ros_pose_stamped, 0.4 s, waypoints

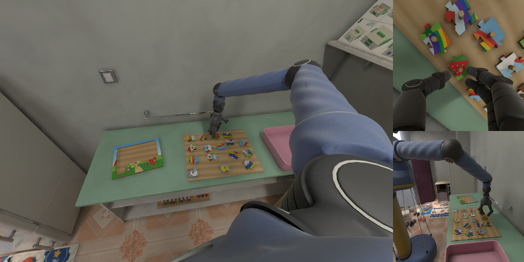R 760 -594 61, 0 0 -100, -41 91 0, 32, tips 0 -28 177, 15 26 178, -15 26 178. Base. Head -31 45. Camera 127 -51 901, 60 -36 -71, -51 -86 0
pose: {position: {x: 0.7604, y: -0.5943, z: 0.0613}, orientation: {x: -0.210, y: 0.978, z: 0.001, w: 0.003}}
gripper: {position: 0.0320}
thumb: {thumb_x: 0.0000, thumb_y: -0.0281, thumb_z: 0.1767}
index: {index_x: 0.0152, index_y: 0.0264, index_z: 0.1784}
middle: {middle_x: -0.0152, middle_y: 0.0264, middle_z: 0.1783}
base: {forward: 0.0000, left: 0.0000, turn_left: 0.000}
head: {pan: -0.537, tilt: 0.786}

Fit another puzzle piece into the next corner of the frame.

pose: {position: {x: 0.7600, y: -0.5937, z: 0.0608}, orientation: {x: -0.215, y: 0.977, z: -0.001, w: 0.002}}
thumb: {thumb_x: 0.0000, thumb_y: -0.0277, thumb_z: 0.1766}
index: {index_x: 0.0152, index_y: 0.0253, index_z: 0.1775}
middle: {middle_x: -0.0152, middle_y: 0.0267, middle_z: 0.1784}
base: {forward: 0.0000, left: 0.0002, turn_left: 0.000}
